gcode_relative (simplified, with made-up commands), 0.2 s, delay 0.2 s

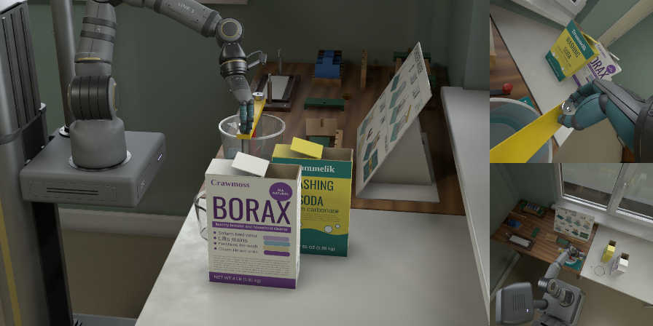R 419 -2 174, 0 1 -100, 34 -94 -1, 21, tips 14 22 105, 17 57 105, 3 55 105. Base. Camera 682 -1574 821, -15 89 -42, 99 16 -1

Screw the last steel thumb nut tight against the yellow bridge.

G91 G1 X-0.1 Y-0.3 Z-0.3 A0.3 B0.0 C-23.4 S6.1
